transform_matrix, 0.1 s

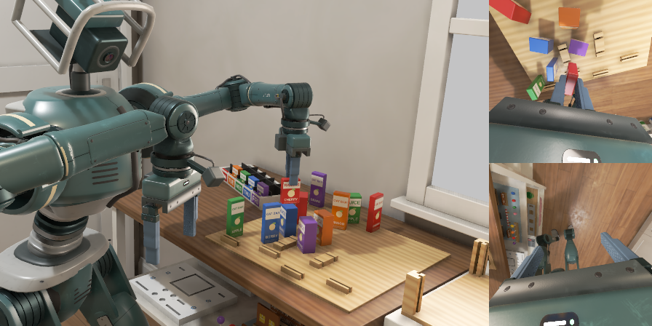R 364 -202 243, 0 0 -100, 0 -100 0, 110. L 393 340 200, 1 0 -100, 60 -80 1, 18. Base. Camera 798 -959 647, -36 88 -29, 92 39 4
right matrix: 1.000 0.000 0.000 0.364 0.000 -1.000 0.001 -0.202 0.000 -0.001 -1.000 0.243; gripper: 0.110
left matrix: 0.798 0.602 0.009 0.393 0.603 -0.798 0.000 0.340 0.007 0.006 -1.000 0.200; gripper: 0.018
base: 0.000 0.000 0.000

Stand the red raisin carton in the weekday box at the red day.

right matrix: 1.000 0.000 0.000 0.364 0.000 -1.000 0.000 -0.202 0.000 0.000 -1.000 0.243
left matrix: 0.878 0.478 0.003 0.358 0.478 -0.878 0.005 0.383 0.005 -0.003 -1.000 0.199; gripper: 0.016
